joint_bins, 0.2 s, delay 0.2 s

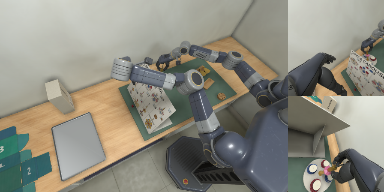R joints 14 85 -82 48 88 -56 -13, 680 -35 163, 0 0 -100, 72 69 0, 20, tips 14 30 124, 23 65 125, 7 64 125, -10 40 66, -21 39 60. L joints -9 111 75 60 -55 -107 -57, 601 290 418, 2 -23 -97, -93 35 -10, 96, tips 15 12 123, 21 -106 124, 4 -106 125, -13 -107 122, -28 -104 102. Torso joints 568. Base. Camera 198 537 981, 39 -33 -86, -60 -80 4

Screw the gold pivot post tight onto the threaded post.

111 132 141 88 141 104 71 53 128 128 128 128 128 128 128 128 128 128 128 128 128 128 128 128 128 128 128 128 128 128 255 128 128 128 128 128 128 128 128 128 128 128 128 128 128 128 128 128 128 128
